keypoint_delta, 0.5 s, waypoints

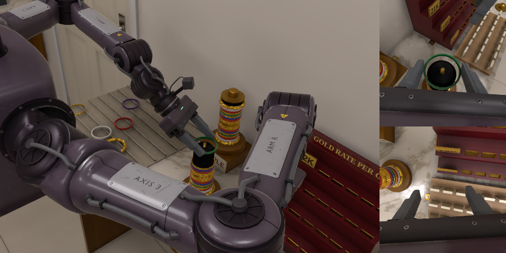R 204 629 586, 2 96 28, 78 16 -60, 78. L 66 610 731, 71 64 -28, -37 0 -93, 64. Base. Camera 797, 3 61 79, 100 -5 0

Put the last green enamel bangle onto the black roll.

R500500500 L500545500492500481506500519 B500500500
